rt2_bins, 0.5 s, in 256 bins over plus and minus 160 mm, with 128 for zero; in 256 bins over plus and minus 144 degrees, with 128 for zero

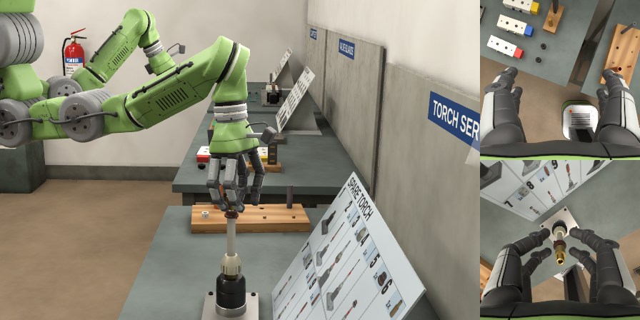R 478 -522 1021, 7 -12 -99, -80 -60 2, 29, tips 18 -22 147, 18 23 146, -18 23 147, -18 -23 147. L 535 273 1096, 46 0 -89, 0 -100 0, 126, tips 18 74 147, 18 -74 147, -18 -74 147, -18 74 147. Base. Camera 177 -1447 1363, 30 92 -26, 95 -31 1

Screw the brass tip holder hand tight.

0 131 131 127 132 131 143 196 128 128 128 128 128 128 128 128 128 128 128 128 128 128 128 128 128 128 0 128 128 128 128 128 128 128 128 128 128 128 128 128 128 128
